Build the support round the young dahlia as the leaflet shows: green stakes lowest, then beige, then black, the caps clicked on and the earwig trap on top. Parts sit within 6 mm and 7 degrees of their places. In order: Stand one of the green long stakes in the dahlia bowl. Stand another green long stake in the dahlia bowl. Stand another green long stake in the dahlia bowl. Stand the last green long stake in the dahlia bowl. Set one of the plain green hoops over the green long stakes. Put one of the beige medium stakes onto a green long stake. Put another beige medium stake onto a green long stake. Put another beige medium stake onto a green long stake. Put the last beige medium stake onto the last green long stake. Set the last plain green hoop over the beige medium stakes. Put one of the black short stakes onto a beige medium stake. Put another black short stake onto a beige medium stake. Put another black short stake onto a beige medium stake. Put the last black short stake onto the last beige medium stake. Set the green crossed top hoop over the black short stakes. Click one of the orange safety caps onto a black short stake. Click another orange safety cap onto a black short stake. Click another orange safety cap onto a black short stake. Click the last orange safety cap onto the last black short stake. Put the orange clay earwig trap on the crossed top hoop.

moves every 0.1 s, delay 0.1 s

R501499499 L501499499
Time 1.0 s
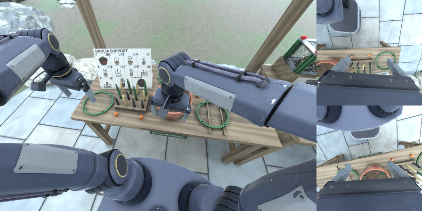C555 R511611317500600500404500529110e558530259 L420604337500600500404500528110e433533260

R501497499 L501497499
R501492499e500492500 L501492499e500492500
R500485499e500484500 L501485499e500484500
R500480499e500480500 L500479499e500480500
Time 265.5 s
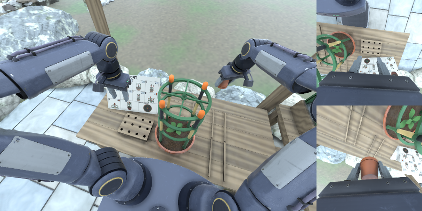C555 R582615369496597525402500483053e583543278 L460608339500600500404500528045e422536271

R476444485500506500500
R469450481500507500500
R463458477500509500500
R457473472500511500500
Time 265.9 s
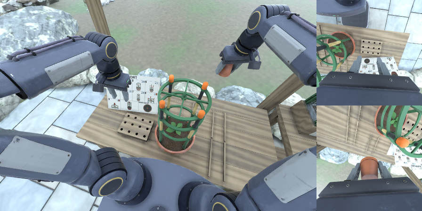C555 R571591363498597526400500492053e578537270 L460608339500600500404500528045e422536271

R451486469499512500500
R448495467499512500500
R448499467500512500500
R449500467500512501500
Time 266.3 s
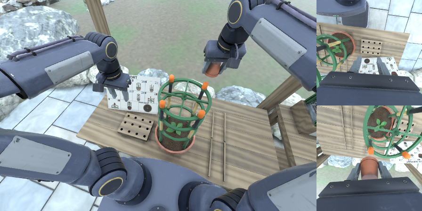C555 R553584352502597525400501507053e573533261 L460608339500600500404500528045e423536272

R453503469499512501500
R464509476499509500500
R479515485500505500500
R491516493
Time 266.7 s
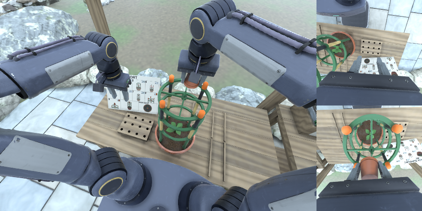C555 R530586338507597524403501526053e568531258 L460608339500600500404500528045e423536272

R498514497500501501500
R500508499
hold
hold
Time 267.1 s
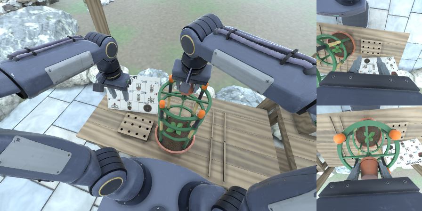C555 R528592337507597524404500528053e567531258 L460608339500600500404500528045e423536272

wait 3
R501501498
R501504498
R501505499
R500505499
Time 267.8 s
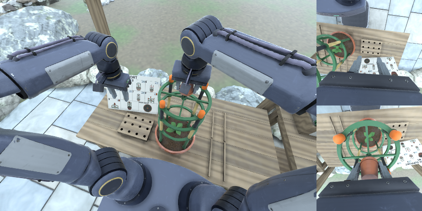C555 R528592337507597524404500528053e568531258 L460608339500600500404500528045e423536272

R500505498
R501505498
R501504499
R500504499
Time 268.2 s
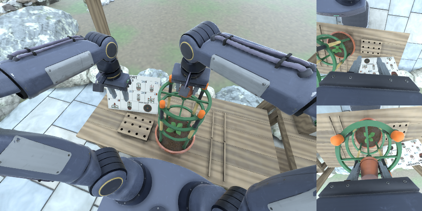C555 R528595337507597524404500528053e567531258 L460608339500600500404500528045e423536272

R500505498
R500505498
R501504499
R501504499
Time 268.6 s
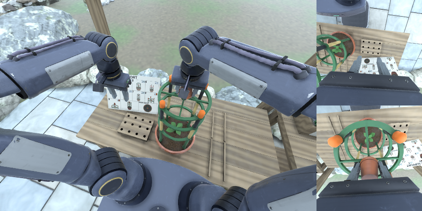C555 R528598337507597524404500528053e567531259 L460608339500600500404500528045e423536272

R500504498
R500505498
R500505498
R500504499
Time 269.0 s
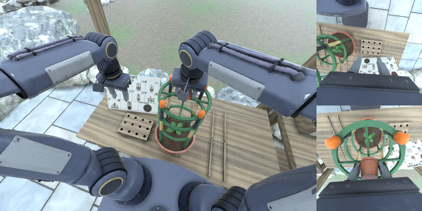C555 R528600337507597524404500528053e567531259 L460608339500600500404500528045e423536272

R500503499
hold
R501501498
hold
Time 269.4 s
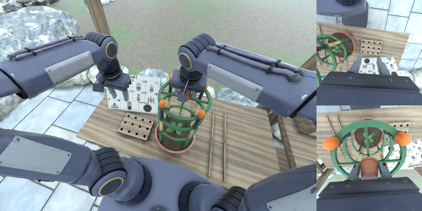C555 R528601337507597524404500528053e567532259 L460608339500600500404500528045e423536272

R500499499500500500500
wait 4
R501499498500500500529
hold
hold
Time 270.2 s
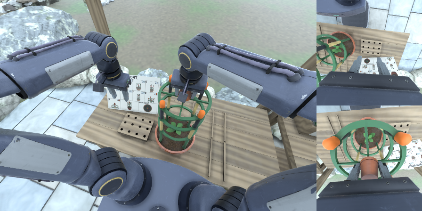C555 R528601337507597524404500528053e567532259 L460608339500600500404500528045e423536272

hold
hold
R500500499
hold
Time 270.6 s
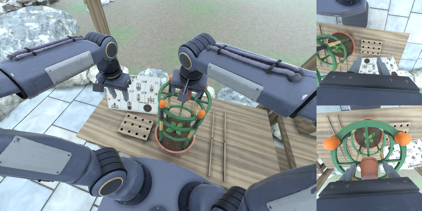C555 R528601337507597524404500528082e567532259 L460608339500600500404500528045e423536272

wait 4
R501499498
R501499497
hold
hold
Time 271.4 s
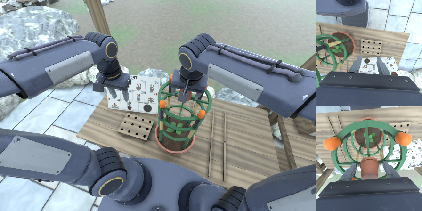C555 R528601337507597524404500528082e567531259 L460608339500600500404500528045e423536272

hold
R500486499
R500473499
R501466498
R505465497
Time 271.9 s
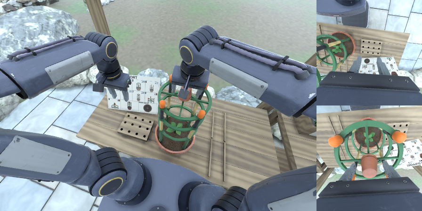C555 R528595337507597524404500528082e567531258 L460608339500600500404500528045e423536272

R519473493498500500500
R534483488497500501500
R549491484496500502500
R558495481495500501500
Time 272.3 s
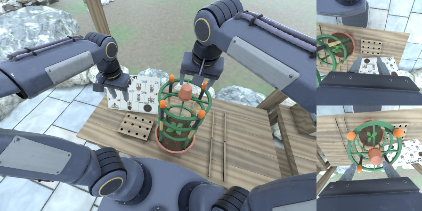C555 R536584334506597522404500528082e571531254 L460608339500600500404500528045e423536271

R560497480494500501500
R559497480494500501500
R559497480495500501500
R561497480495500501500
